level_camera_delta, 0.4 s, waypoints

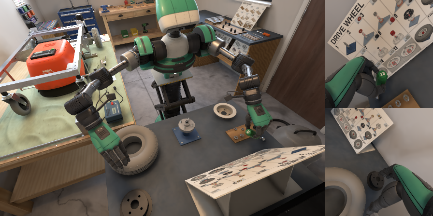R -202 499 301, 0 100 0, 73 0 -68, 96, tips 15 -10 124, 21 99 126, 4 104 126, -12 104 122, -28 102 103. L 353 564 412, 9 100 2, -25 1 97, 14, tips 15 -27 125, 15 -69 125, 7 -43 71, -10 -40 63, -21 -40 57. Base. Camera 690, -5 69 73, 100 7 0

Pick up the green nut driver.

R500500500500500500501t500499500i500504498m500500500r500500500l500500500 L583443521503500492496t500497499i500502499m500500500r500500500l500500500 B500500500
